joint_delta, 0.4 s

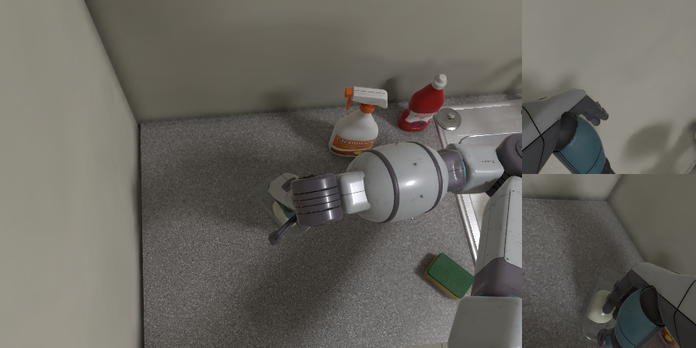R joints -27 64 49 140 55 -105 68, 347 -524 94, -31 10 -94, 62 -73 -29, 26, tips 22 34 154, 30 80 155, 6 81 155. L joints 36 140 42 103 136 -88 41, 366 212 770, 0 0 -100, -100 0 0, 119, tips 21 14 152, 30 -130 154, 6 -130 154. Torso joints 500. Camera 394 -171 1151, 4 -38 -92, -98 -19 3

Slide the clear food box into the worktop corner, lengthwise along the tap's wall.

R435568514504559477616489t500506499i500495500m500495500 L503501502497501497500500 T498
